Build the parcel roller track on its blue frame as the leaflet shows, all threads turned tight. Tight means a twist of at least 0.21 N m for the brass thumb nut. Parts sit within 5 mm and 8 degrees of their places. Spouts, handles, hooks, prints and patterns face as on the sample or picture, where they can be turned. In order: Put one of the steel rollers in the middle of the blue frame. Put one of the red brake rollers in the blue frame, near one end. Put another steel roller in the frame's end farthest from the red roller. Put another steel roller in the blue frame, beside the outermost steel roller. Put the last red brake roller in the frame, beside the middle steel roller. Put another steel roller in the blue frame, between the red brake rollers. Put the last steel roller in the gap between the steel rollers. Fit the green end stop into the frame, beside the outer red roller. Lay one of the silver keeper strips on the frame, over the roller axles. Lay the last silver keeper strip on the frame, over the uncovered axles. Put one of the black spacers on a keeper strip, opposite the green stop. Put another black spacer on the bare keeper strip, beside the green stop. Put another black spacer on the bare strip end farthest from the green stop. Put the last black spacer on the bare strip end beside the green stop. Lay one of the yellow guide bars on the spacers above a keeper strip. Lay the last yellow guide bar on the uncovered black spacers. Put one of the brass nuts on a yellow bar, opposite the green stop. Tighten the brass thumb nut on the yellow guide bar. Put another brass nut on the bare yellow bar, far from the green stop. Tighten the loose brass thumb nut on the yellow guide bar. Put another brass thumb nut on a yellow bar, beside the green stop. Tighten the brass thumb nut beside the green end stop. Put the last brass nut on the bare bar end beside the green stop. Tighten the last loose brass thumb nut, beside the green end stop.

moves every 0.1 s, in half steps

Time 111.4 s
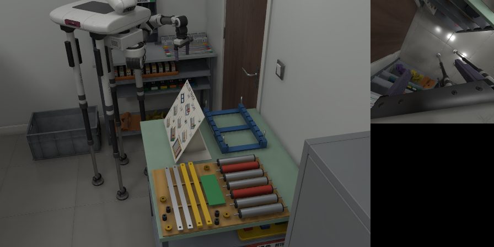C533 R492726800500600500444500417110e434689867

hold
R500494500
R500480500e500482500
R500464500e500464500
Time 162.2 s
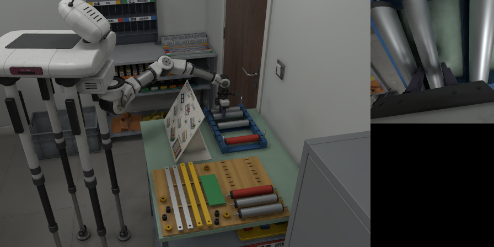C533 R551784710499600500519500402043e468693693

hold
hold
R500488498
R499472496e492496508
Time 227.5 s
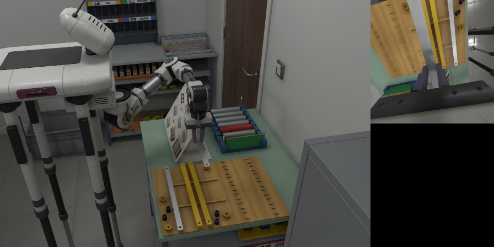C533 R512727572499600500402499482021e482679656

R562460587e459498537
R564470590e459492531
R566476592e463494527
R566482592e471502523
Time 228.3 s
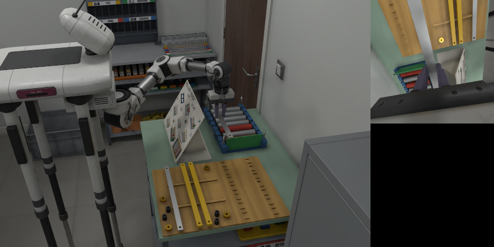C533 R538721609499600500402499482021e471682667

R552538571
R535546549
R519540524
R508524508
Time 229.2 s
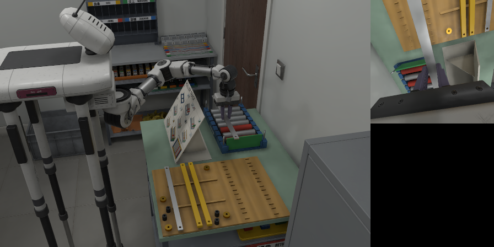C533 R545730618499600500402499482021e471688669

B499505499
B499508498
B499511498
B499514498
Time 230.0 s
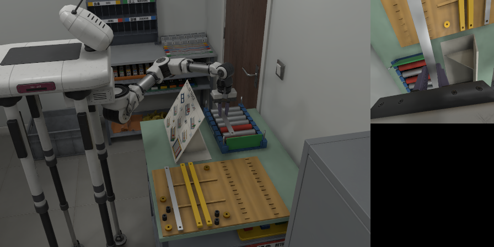C533 R542730627499600500401499484021e469688677

B497527495
B497529494
B497530494
B497532494
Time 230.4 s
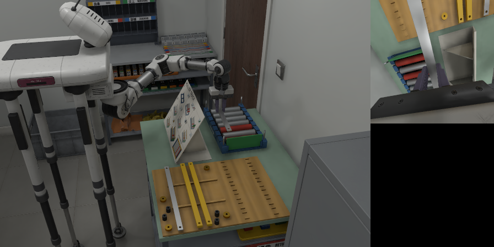C533 R539730635499600500401499485021e467688687

B497535494
B496537493
B496539493
B496540492
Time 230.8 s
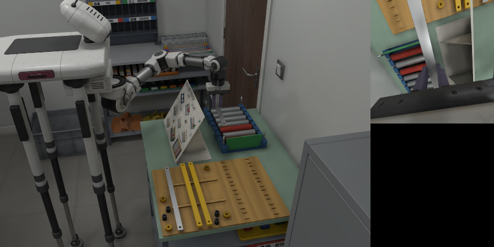C533 R536730647499600500401499487021e465688699

B496541492
B496543492
B496544492
B496545492
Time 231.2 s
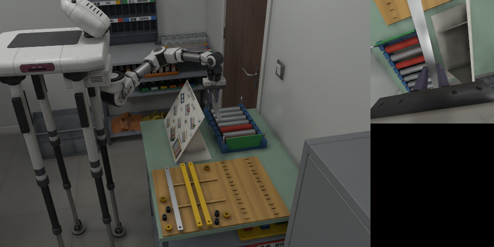C533 R533730658499600500401499489021e463688714

B495546491
B495547491
B495548491
B496548491
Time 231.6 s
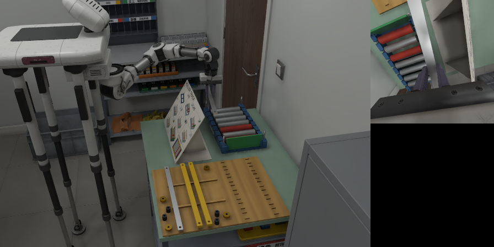C533 R529730675499600500400499492021e461688730

B496548491
B495548491
B495548491
B495548491
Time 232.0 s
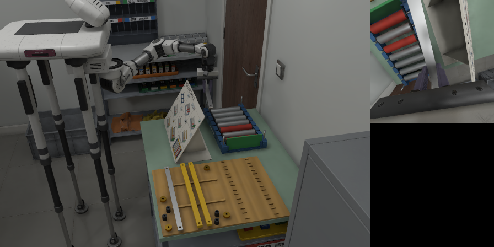C533 R526730689499600500400499495021e459688747

B496548491
B496547491
B496546491
B495546492
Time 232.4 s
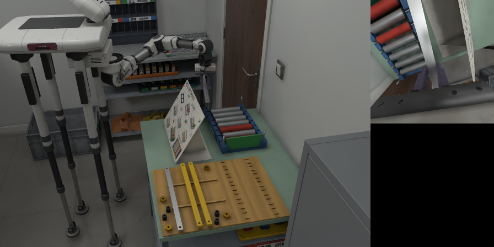C533 R523730704499600500400499497021e458688763

B495545492
B496544492
B496542492
B496540492
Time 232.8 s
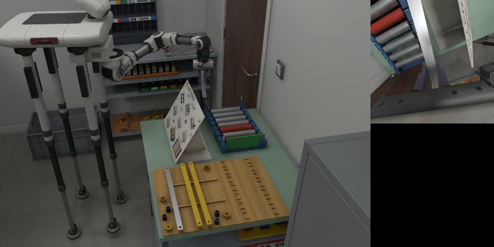C533 R521730716499600500400499499021e457688779

B496539492
B496538493
B496536494
B497533494
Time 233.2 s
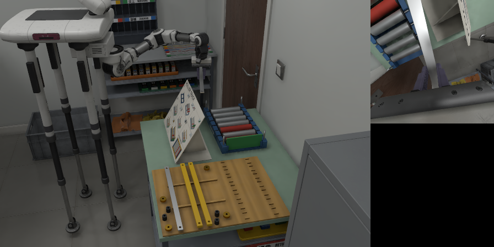C533 R519730730499600500400499501021e457688792

B497531494
B497529494
B497527495
B498525495
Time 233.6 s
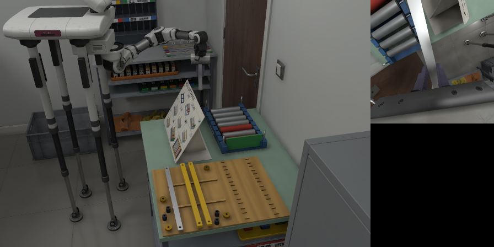C533 R518730738499600500400499503021e457688802

B498523496
B498520496
B498517497
B499514497
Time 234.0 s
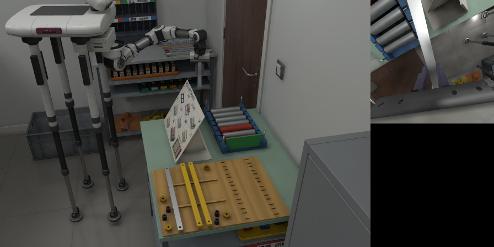C533 R518730744499600500400499504021e457688809

B499512498
B499509498
B499506499
B500503499
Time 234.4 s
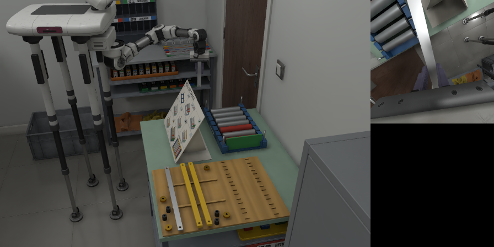C533 R517730747499600500400499505021e457688813

B501502499
B504505494
B508511487
B513517479
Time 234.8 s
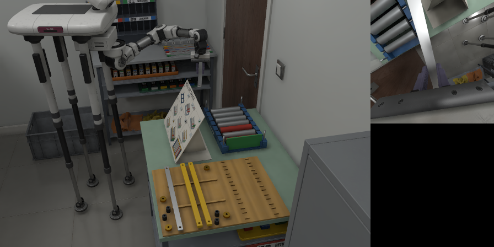C533 R519730745500600500400500507021e459688813

B517522472
B522527466
B526532460
B529536455
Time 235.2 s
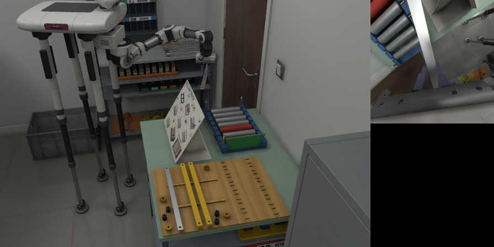C533 R527730737500600500402500517021e473688811

B532538451
B534540448
B535542446
B536542445
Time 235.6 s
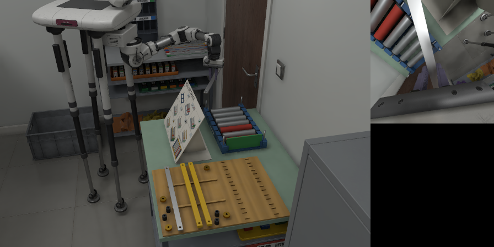C533 R538730724500600500405499532021e495688805

B536542446
B535541447
B532539449
B530536453
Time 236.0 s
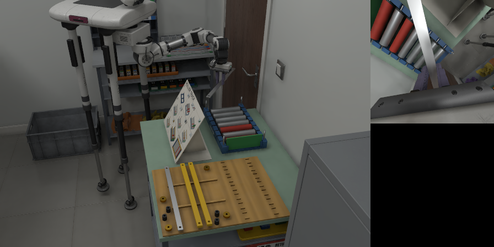C533 R545730711499600500410499544021e516688795

B527533458
B524529463
B519524469
B515518476
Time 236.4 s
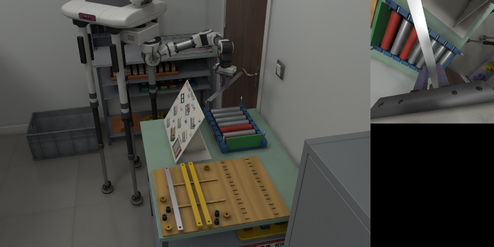C533 R550730698499600501416499555021e530688786

B510513484
B506507491
hold
hold
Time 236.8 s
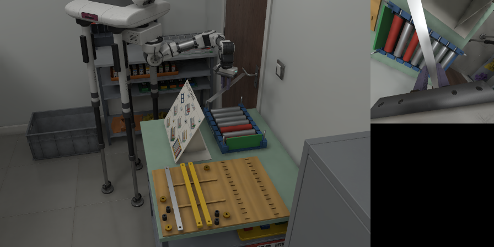C533 R551730696500600500418499557021e534688783

hold
hold
hold
R516500496500494500500
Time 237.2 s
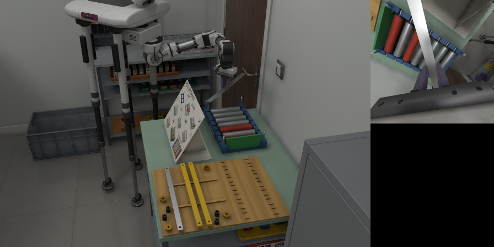C533 R551730696500600500417499556021e534688783

R534500490500486500500
R563502482500476500500
R586506477500468500500e507502455
R596514473500464500500e506502448
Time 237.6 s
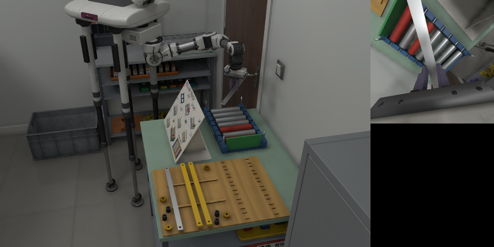C533 R563731692499600500410499543021e535689777

R597522474500462497500e507508441
R594534474500462497500e506516439
R588548474500462497500e505522438
R576564478500462500500e504530441
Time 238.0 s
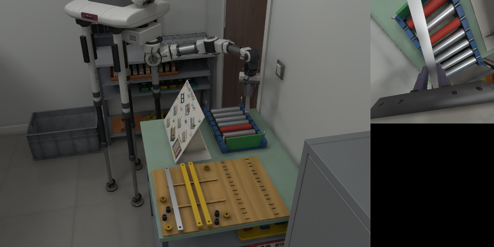C533 R582737687499600500402499517021e536692765

R564576483500462500500e503538451
R548588487500462497500e504546463
R533590491500464497500e502546479
R517574495501472499500e502536484
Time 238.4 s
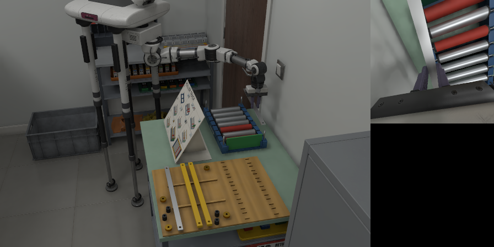C533 R593757684500600500401500488021e537700756

R509550497500480500500e500526494
R501524499e500512500
R501510501500496500500
R500498500
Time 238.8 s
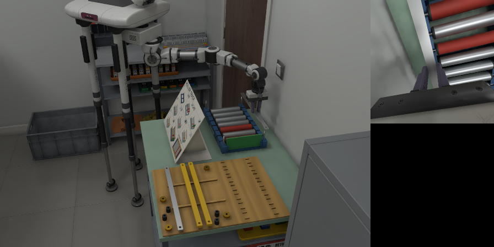C533 R593762684500600500402500481021e537704755

hold
hold
R497502500
R496508501
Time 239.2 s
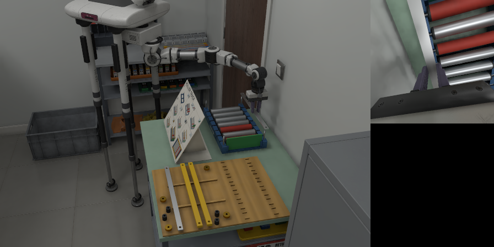C533 R593762684500600500402500481021e537704755

R496512501
R496516501
R497516500
R499516499
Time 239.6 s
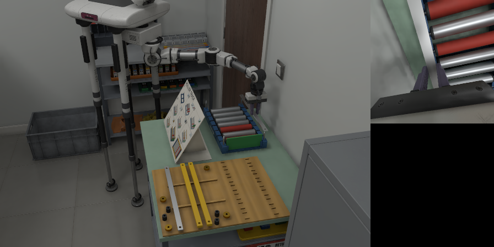C533 R592765684500600500402500481021e537706756

R500512500
R500510500
hold
hold
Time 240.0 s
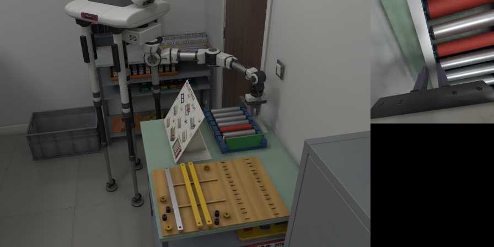C533 R592767684500600500402500481021e537707756

hold
R500500500
R500504500
R499508501
R499512501
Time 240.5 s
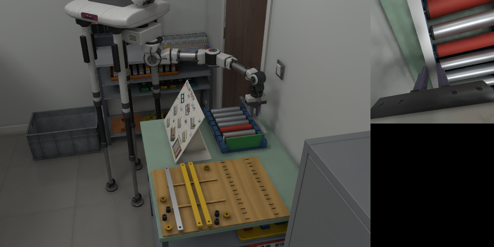C533 R592768684500600500402500481021e537707756

R500510500
R500506500
R500502497
R500502497
